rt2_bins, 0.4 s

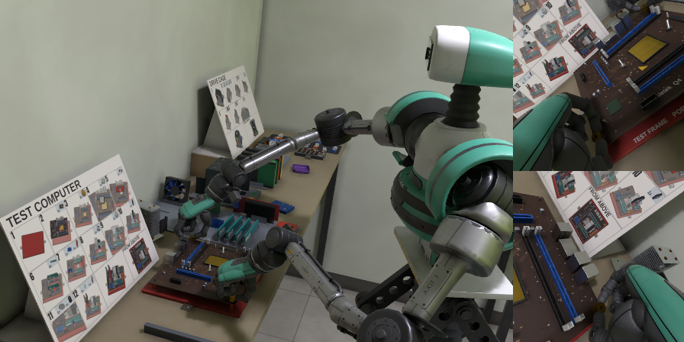R 583 -247 850, 2 1 -100, 95 32 3, 2, tips 15 35 106, 18 61 108, 6 43 68, -10 40 60, -21 40 55. L 451 21 850, 2 -1 -100, -95 30 -2, 2, tips 20 -34 106, 22 -60 108, 6 -43 68, -10 -40 60, -21 -39 55. Base. Camera 435 1057 1565, -1 -94 -35, -99 -3 10

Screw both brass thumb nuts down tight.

0 129 128 129 128 128 74 255 128 128 128 128 128 128 128 128 126 128 129 127 128 129 126 129 128 129 128 129 62 255 129 124 125 129 132 125 128 128 126 128 127 127 127 127 126 128 128 128
